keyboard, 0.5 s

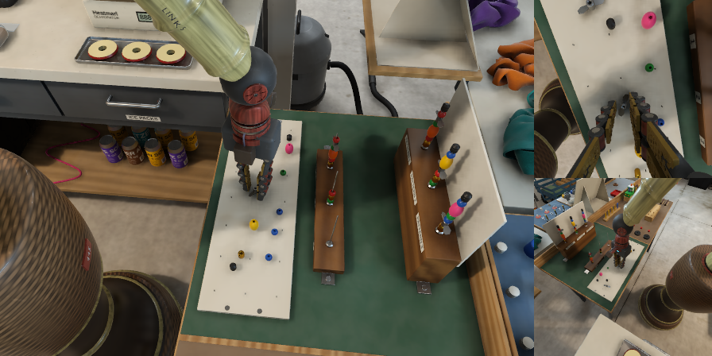R -28 640 430, 0 100 0, 95 0 -31, 22. Camera 665, 0 82 57, 100 1 0

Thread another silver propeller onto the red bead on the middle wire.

> x22
